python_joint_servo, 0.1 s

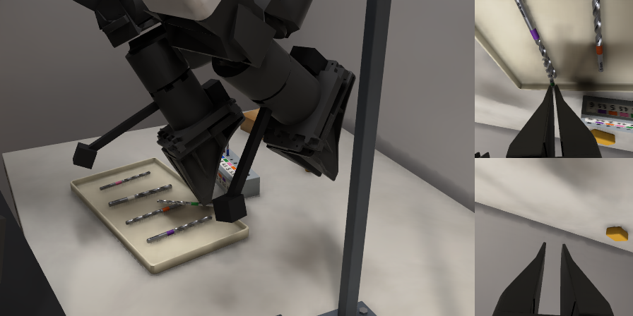R joints 21 15 128 -12 100 -1, 479 -174 103, 75 10 -65, -23 97 -12, 17. L joints 46 38 99 14 96 40, 390 -52 37, 41 -27 -87, 12 96 -24, 3. Camera 84 -642 417, 46 77 -44, 86 -52 0
right.servo_j([0.360, 0.263, 2.233, -0.206, 1.742, -0.009])
right.gripper.move(0.017)
left.servo_j([0.796, 0.663, 1.734, 0.239, 1.674, 0.700])
left.gripper.move(0.003)

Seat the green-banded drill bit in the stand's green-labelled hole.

right.servo_j([0.448, 0.208, 2.339, -0.293, 1.810, -0.078])
left.servo_j([0.717, 0.661, 1.721, 0.303, 1.508, 0.653])
left.gripper.move(0.000)
